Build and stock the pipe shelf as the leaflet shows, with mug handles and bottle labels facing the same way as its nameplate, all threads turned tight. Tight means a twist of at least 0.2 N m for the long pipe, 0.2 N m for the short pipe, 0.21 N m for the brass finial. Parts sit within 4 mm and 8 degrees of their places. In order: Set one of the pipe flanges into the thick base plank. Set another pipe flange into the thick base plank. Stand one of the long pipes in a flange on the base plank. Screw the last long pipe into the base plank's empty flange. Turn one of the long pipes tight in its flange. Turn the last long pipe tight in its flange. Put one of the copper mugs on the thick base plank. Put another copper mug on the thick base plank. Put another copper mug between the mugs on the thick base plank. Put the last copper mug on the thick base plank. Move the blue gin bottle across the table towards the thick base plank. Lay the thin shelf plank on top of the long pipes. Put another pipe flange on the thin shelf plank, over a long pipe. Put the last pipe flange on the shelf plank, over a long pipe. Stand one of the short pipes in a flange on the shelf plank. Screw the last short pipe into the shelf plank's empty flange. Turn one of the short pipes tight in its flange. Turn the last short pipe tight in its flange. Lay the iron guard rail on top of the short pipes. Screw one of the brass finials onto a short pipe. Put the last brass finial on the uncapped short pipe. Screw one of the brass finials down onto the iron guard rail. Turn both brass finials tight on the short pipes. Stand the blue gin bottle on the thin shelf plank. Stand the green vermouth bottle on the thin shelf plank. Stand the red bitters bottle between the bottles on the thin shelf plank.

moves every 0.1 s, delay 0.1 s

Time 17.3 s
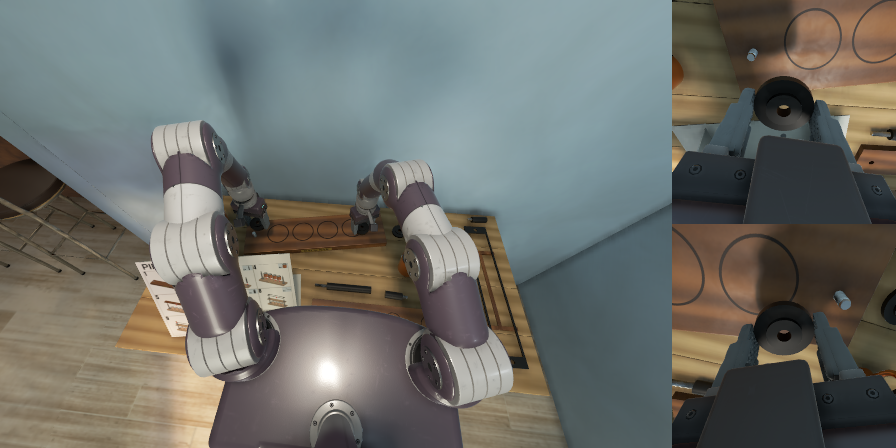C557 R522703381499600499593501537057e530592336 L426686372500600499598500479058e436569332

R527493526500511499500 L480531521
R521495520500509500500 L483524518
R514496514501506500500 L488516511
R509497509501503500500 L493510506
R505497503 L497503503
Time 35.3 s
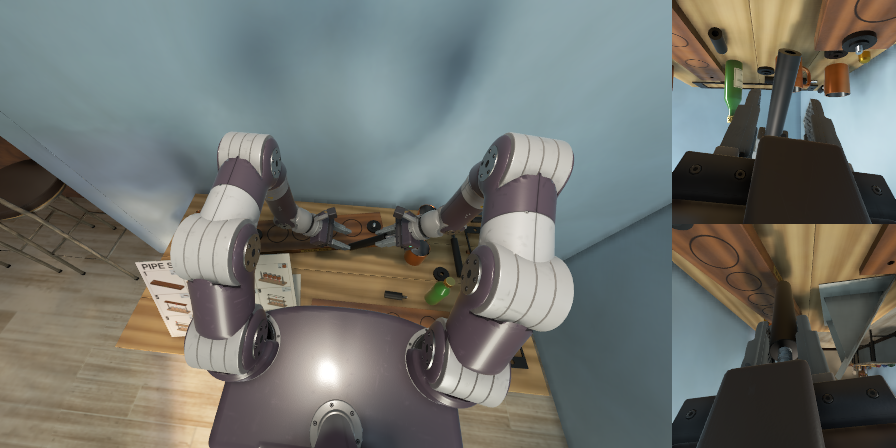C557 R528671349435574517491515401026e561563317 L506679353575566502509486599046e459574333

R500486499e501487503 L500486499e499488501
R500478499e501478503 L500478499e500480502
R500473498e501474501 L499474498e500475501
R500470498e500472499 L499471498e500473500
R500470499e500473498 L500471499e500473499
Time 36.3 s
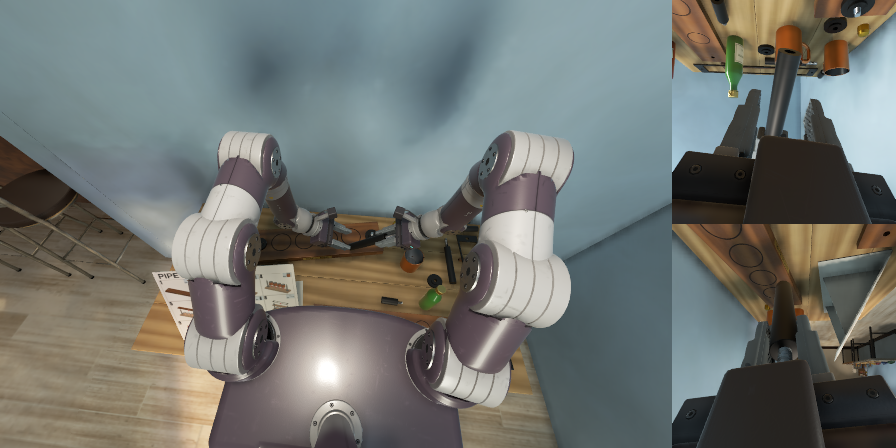C557 R528671350435574517491515401026e561563318 L506679353575566502509486599046e459575334

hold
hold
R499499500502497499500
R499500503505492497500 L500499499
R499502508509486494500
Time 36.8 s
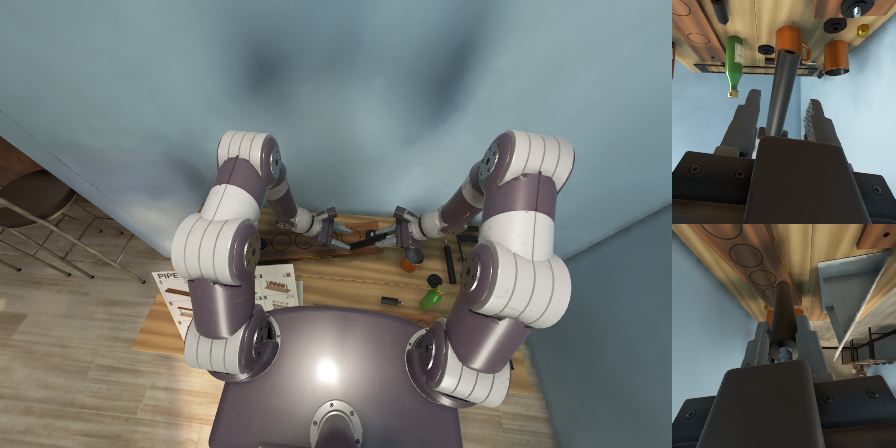C557 R528671350435574517493516402026e561563318 L506679353575566502509486599046e459574334

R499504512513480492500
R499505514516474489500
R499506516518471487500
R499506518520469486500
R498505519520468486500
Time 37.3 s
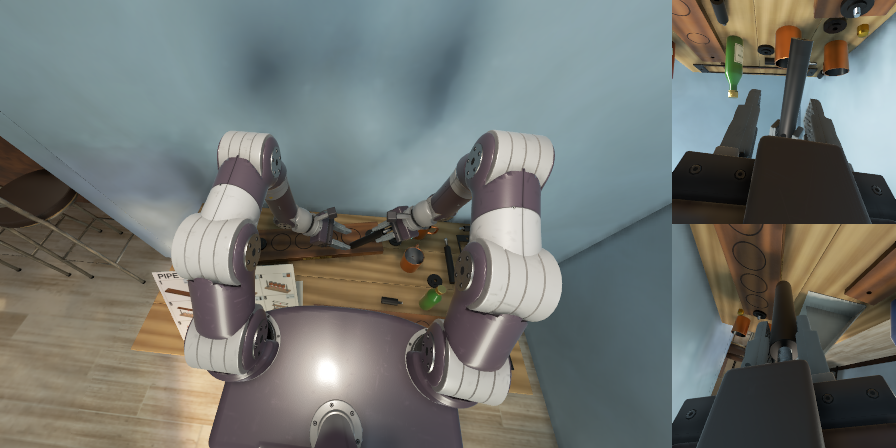C557 R528674356444582511535535413026e556564320 L506679353575566502509486599046e459574333

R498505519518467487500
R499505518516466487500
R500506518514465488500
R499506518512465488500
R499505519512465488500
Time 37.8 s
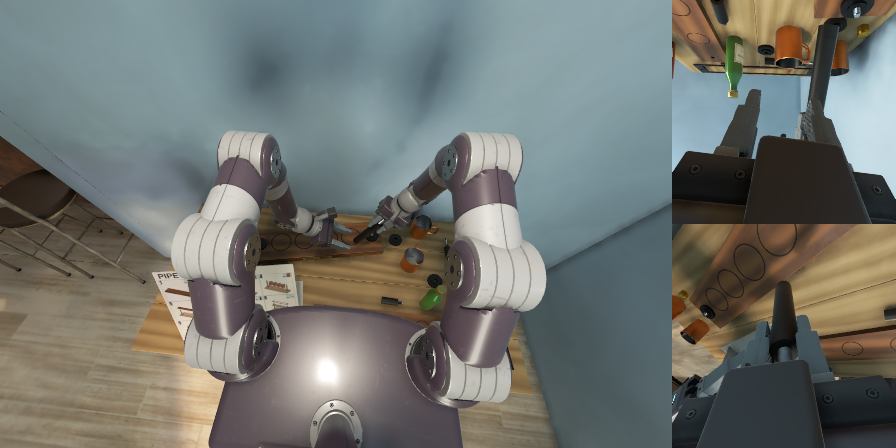C557 R528678366459591507584541465026e550568324 L506679353575566502509486599046e459574333

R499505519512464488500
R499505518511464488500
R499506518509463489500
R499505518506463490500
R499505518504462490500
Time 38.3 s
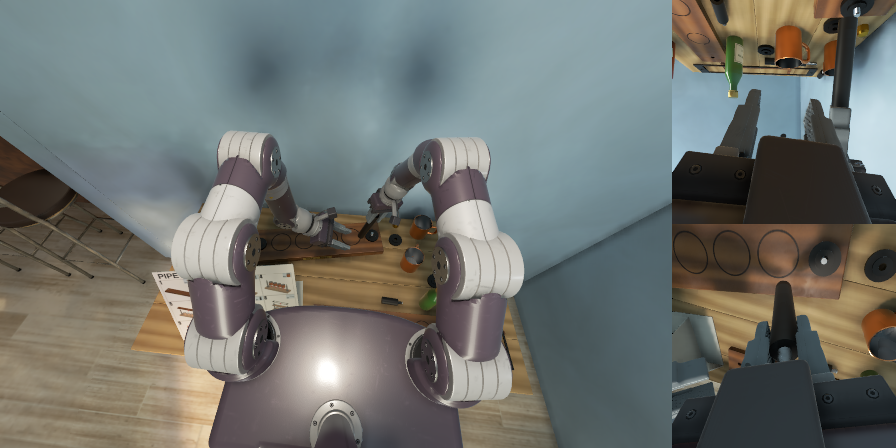C557 R527682377477597504592521533026e543574329 L506679353575566502509486599046e459574333

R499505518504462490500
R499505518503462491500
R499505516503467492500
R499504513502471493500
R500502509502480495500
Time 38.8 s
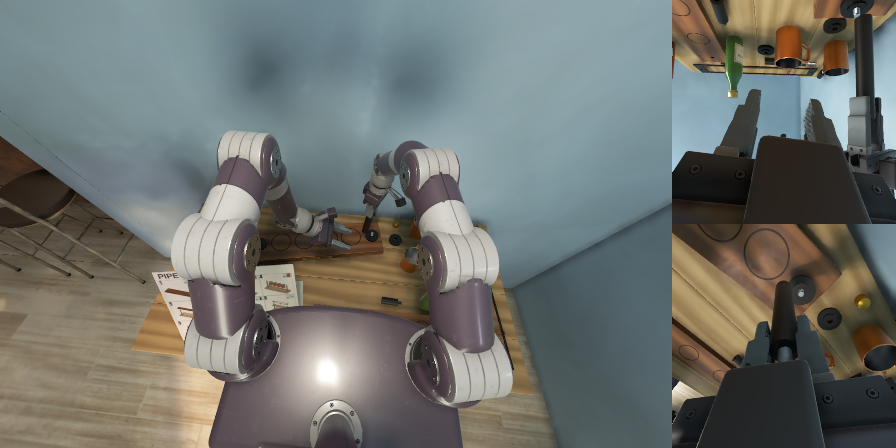C557 R527686386494600499552504585026e537584334 L506679352575566502509486599046e459574333

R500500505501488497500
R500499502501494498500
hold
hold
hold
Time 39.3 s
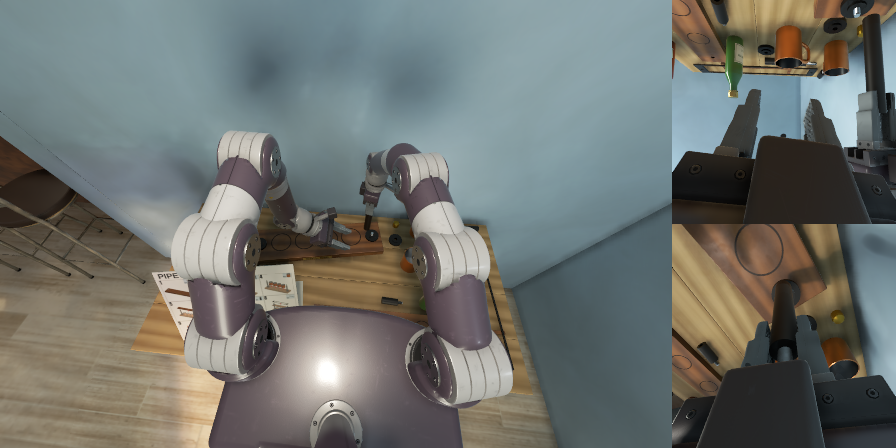C557 R527687390500600500532500595026e535587335 L506679352575566502509486599046e459574333

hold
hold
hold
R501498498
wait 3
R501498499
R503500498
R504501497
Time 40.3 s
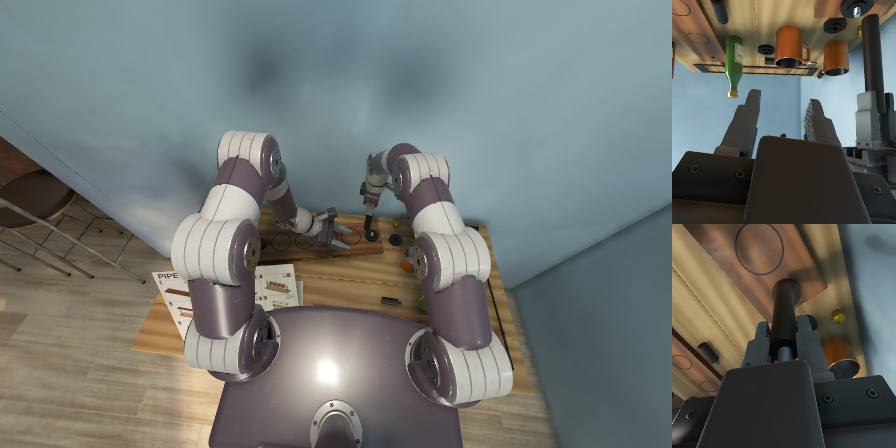C557 R527687390500600500533500594026e535587335 L506679352575566502509486599046e459574333

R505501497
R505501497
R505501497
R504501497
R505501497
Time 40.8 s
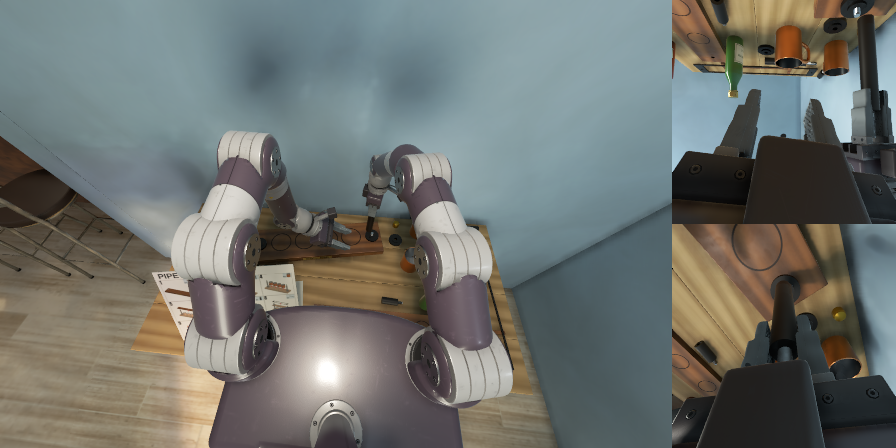C557 R529689389500600500533500594026e537587335 L506679352575566502509486599046e459574333

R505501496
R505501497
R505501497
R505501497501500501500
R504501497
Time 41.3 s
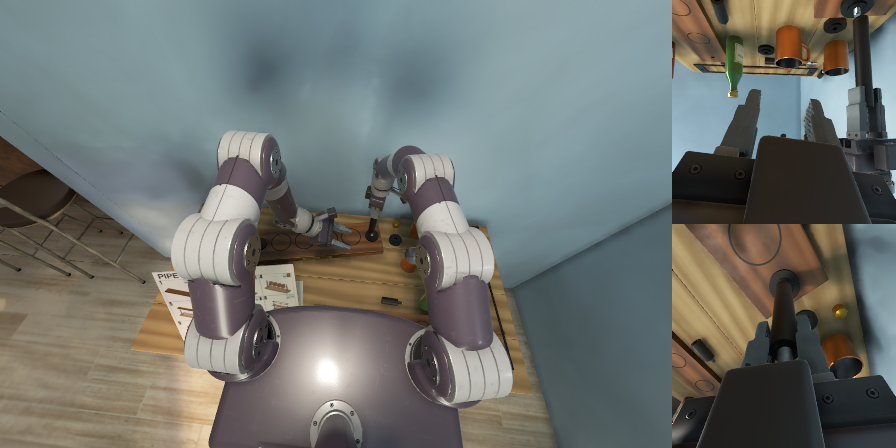C557 R532690388500600500533500594026e538588335 L506679352575566502509486599046e459574333

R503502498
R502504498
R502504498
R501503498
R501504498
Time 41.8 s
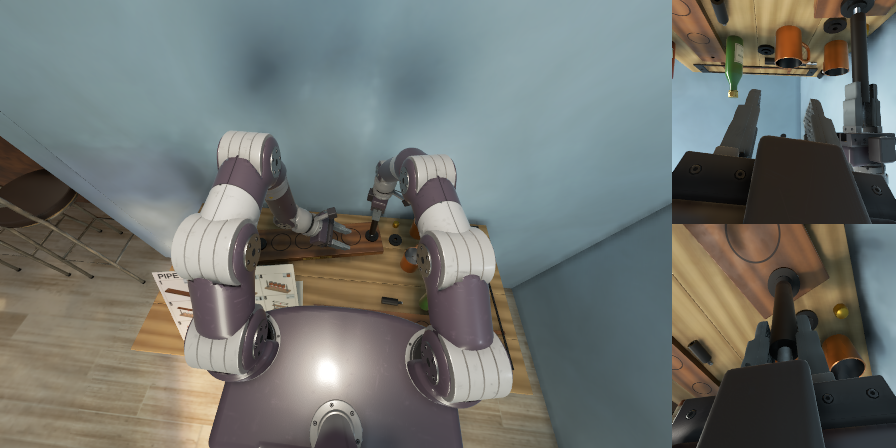C557 R534693387499600501533500594026e539588336 L506679352575566502509486599046e459574333

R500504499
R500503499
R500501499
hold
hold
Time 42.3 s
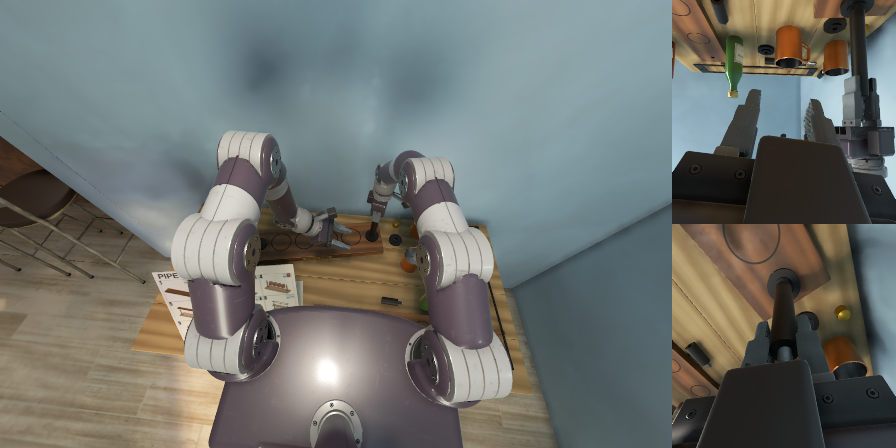C557 R534695387499600501533500594026e539590336 L506679352575566502509486599046e459574333

R501499498500517500500
R501499498500533500500
R501499498499540500500
R501499498499541500500
R501499498499541500500
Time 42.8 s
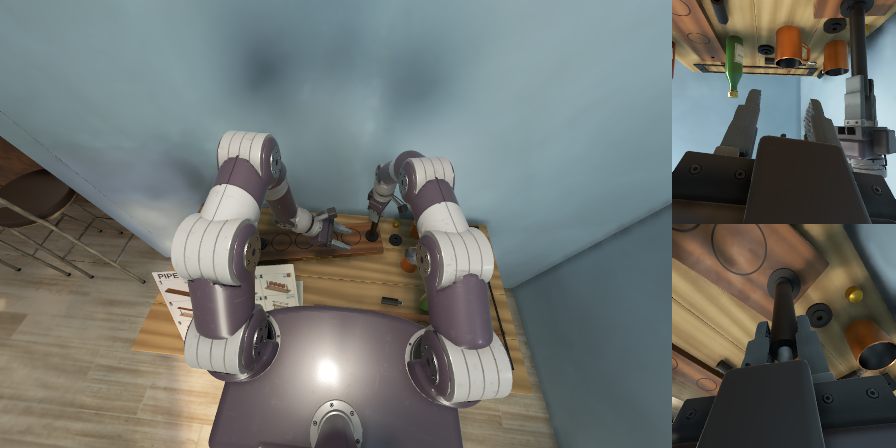C557 R534695387499600501565500576026e539590336 L506679352575566502509486599046e459574333

R501499498499541501500
R501499498499541501500
R500500498499539501512
R500500498499524501500
R500499499499509501500
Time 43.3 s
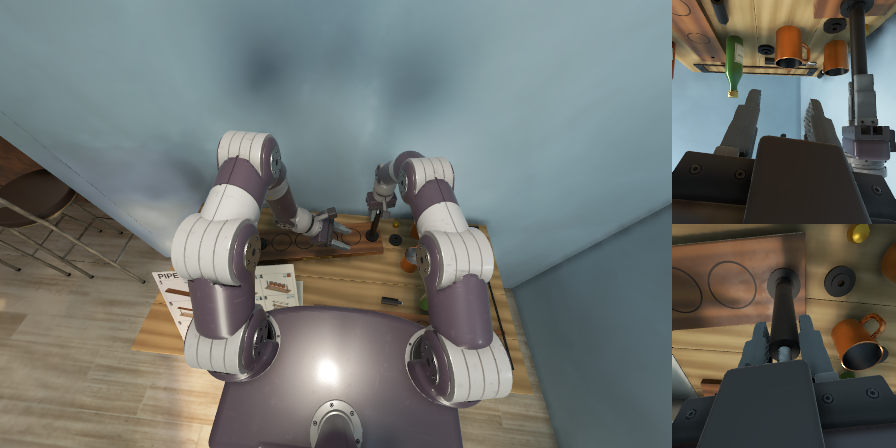C557 R534695387499600501599500512039e539590336 L506679352575566502509486599046e459574333

R500499499
R500498499500500500500
R500493499
R500486499
R500475498
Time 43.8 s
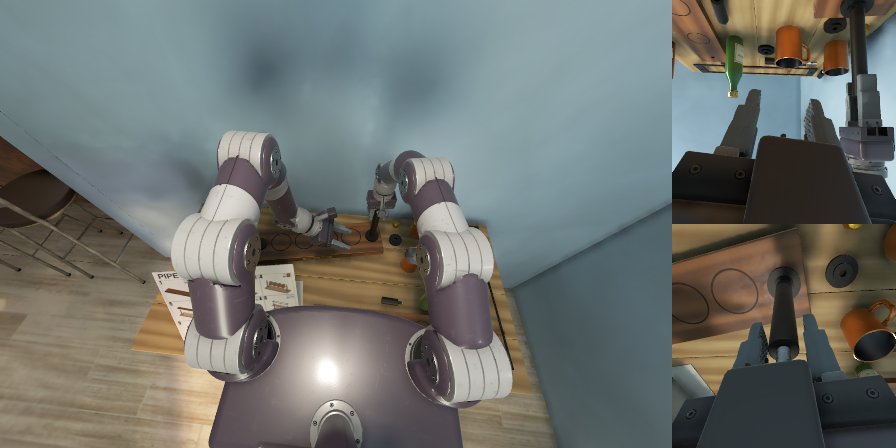C557 R534694387499600500600501504038e539590336 L506679352575566502509486599046e459574333

R500464498
R501458496500501500500
R501459492500505500500
R502472479499518500500
R504487467497531500500
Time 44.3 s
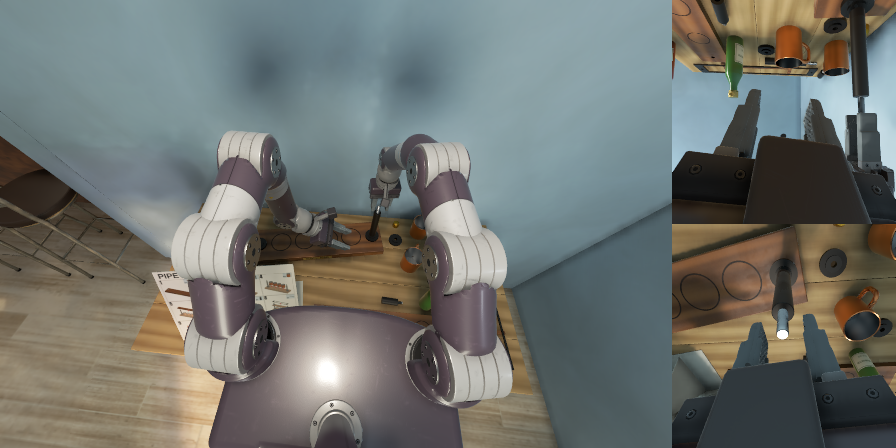C557 R534677386499600501600501501038e540577331 L506679352575566502509486599046e459574333

R511499462497539500500
R518505465497541499500
R527510472497541498500
R534513477498541498503
R537514480498541497500
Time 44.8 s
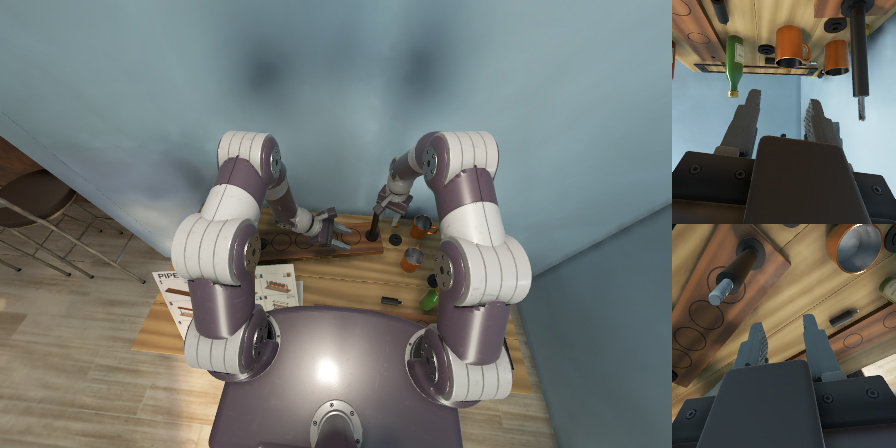C557 R541677370499600497580499439038e544568325 L506679353576566502509486599046e459574334

R537515481498540497500
R538515481498540497500
R538515481498540497500
R538514481498540497500
R538515481498541497503
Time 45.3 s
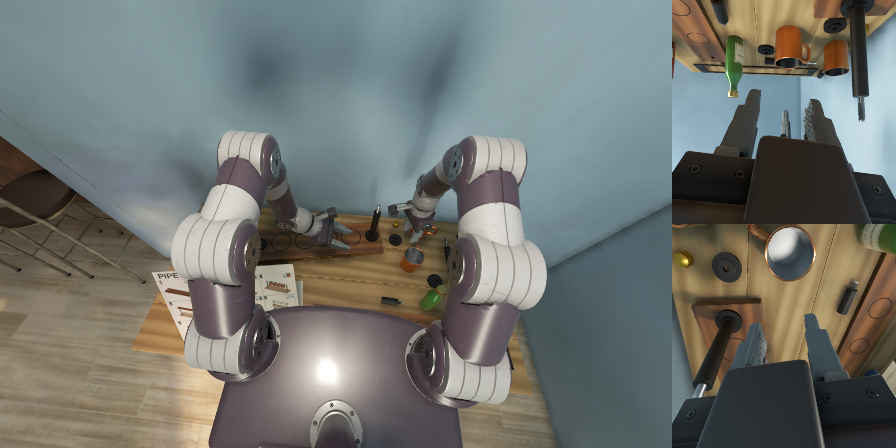C557 R561685361500600494518494402041e555570325 L506679353575566502509486599046e459574333

R538515483498541497500
R538514485498540497504
R538514488498540496500
R539513491498540496500
R540513495498540495500
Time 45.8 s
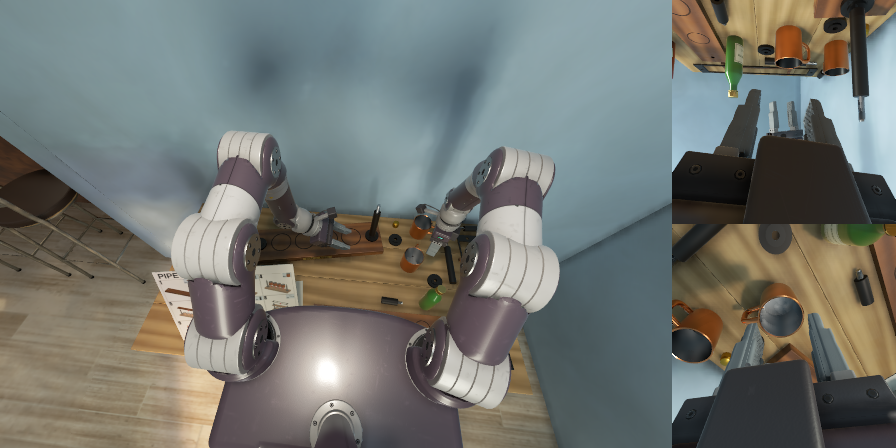C557 R581693353498599490446491416048e569576324 L506679353575566502509486599046e459574333

R542512498498540494500
R542512501498540494500
R541511503498539494500
R537510504498535494500
R532508504498530494500
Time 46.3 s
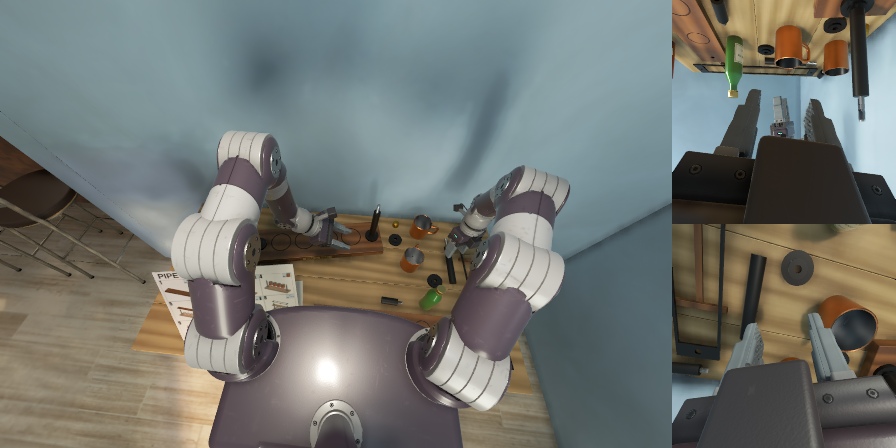C557 R602700352498599486403494474048e583587324 L506679353575566502509486599046e459574333

R522505503499521496500
R514503502500513497500
R506501500500506498500
hold
hold
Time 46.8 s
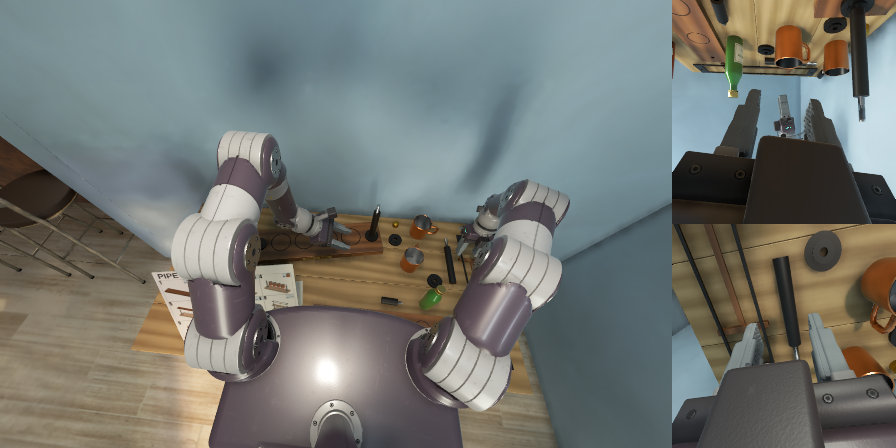C557 R613703354498599485400500510048e588595323 L506679353575566502509486599046e459574333

hold
hold
hold
R498498500
hold
hold
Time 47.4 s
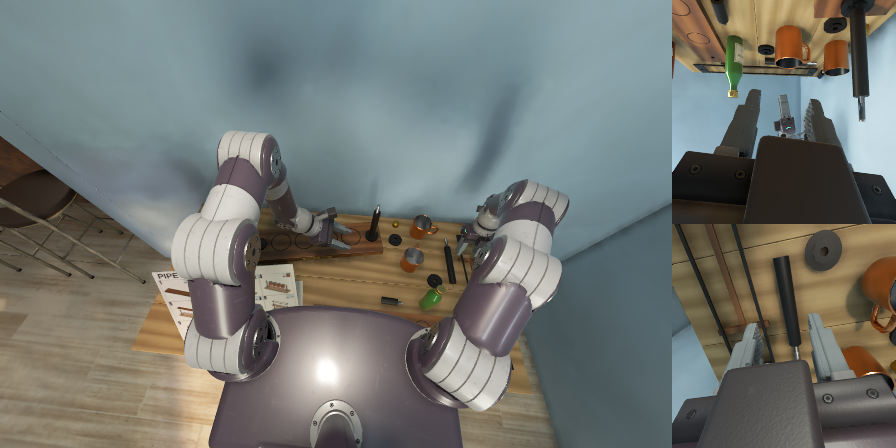C557 R613703354499599485400500509048e588595323 L506679353575566502509486599046e459574333

hold
R499501499 L499501499
R499507499e501508501 L499507499e500509501
R499516499e501516502 L499516499e500517502
R499522499e501522502 L499522499e500523503
R499520500e500521501 L499520499e500522502
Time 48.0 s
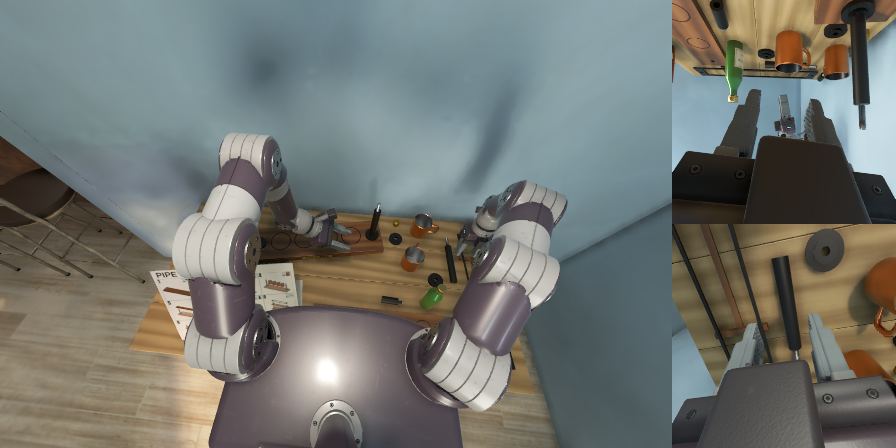C557 R613705354499599485400500509048e588595324 L506681353575566502509486599046e459575334

R499517499e500519500 L499517499e500519500
R499515499e500518500 L499516499e500518500
R499516499e500519500 L499517498e500519501
R499516499e500519500 L499517499e500519501
R499512499e499514499 L499512499e500514498
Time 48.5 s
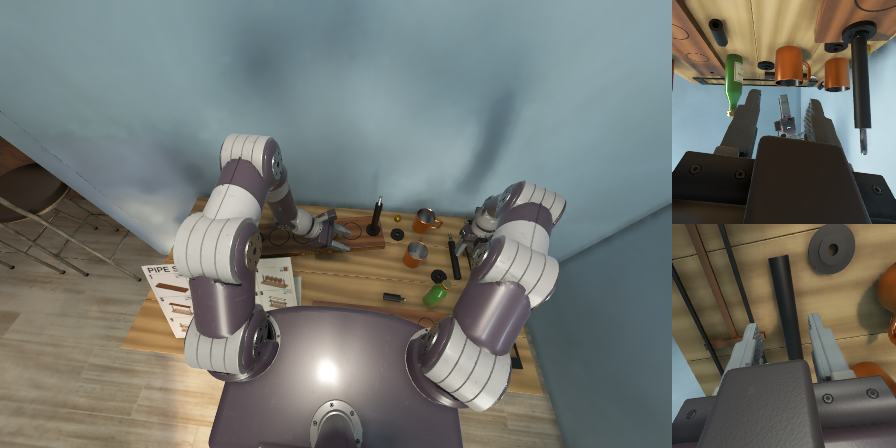C557 R613705354499599485400500509048e588596324 L506681353575566502509486599046e459575334

Re500508499 L499505499e499508497
R499499499 Le500503498
hold
hold
hold
